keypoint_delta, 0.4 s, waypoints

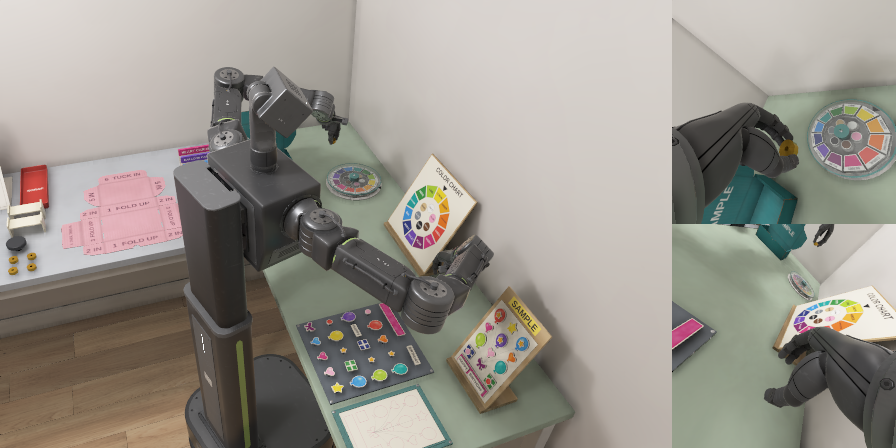R 349 1147 1177, 0 100 0, -29 0 96, 45, tips 12 11 105, 20 68 105, 5 68 105, -8 34 55, -18 33 50. L 39 1067 1751, 0 100 0, -31 0 -95, 18, tips 13 -24 104, 20 -54 105, 6 -55 105, -9 -36 47, -18 -35 43. Base. Camera 1265, 3 64 77, 100 -5 0

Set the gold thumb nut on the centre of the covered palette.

R499500500500499504502499495t500500500i500501500m500500500r500500500l500500500 L499500499505499515496499487t500488496i500503499m500509496r500500500l500500500 B519515411
